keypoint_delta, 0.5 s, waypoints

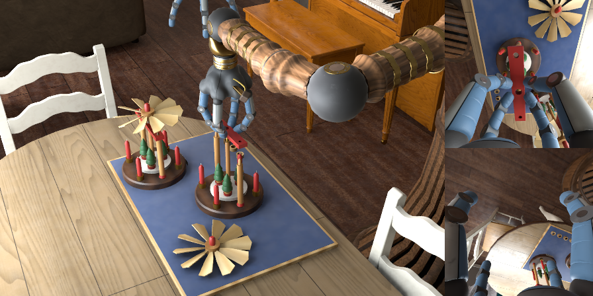R -83 745 1873, 0 100 0, 7 0 -100, 195, tips 0 -110 179, 109 0 179, 0 109 179, -109 0 179. L -13 811 1295, -1 100 -1, -35 -1 -94, 31, tips 0 25 178, 26 -5 177, 3 -25 177, -25 3 177. Camera 1055, -2 56 83, 100 3 0

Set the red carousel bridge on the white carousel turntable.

R500500500500500500500500500 L501505495503499516496499486t501489494i486514493m488511494r511487494
